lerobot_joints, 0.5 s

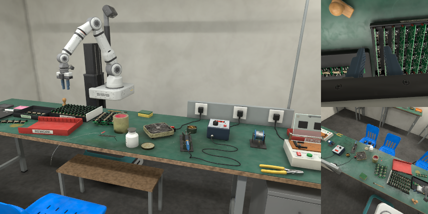R joints 118 17 121 0 41 -30, -144 -379 181, -1 -1 -100, 100 3 -1, 32. Torso joints 466. Base. Camera 1118 -1779 569, -31 90 -30, 94 33 0
{"j1.pos": 118.2, "j2.pos": 17.3, "j3.pos": 121.2, "j4.pos": -0.4, "j5.pos": 40.8, "j6.pos": -29.8, "grip.pos": 29, "t1.pos": 466.0, "forward.pos": 0.0, "left.pos": 0.0, "turn_left.pos": 0.0}

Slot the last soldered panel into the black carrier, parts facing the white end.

{"j1.pos": 119.2, "j2.pos": 12.9, "j3.pos": 121.9, "j4.pos": -0.4, "j5.pos": 44.6, "j6.pos": -30.8, "grip.pos": 56, "t1.pos": 466.0, "forward.pos": 0.0, "left.pos": 0.0, "turn_left.pos": 0.0}
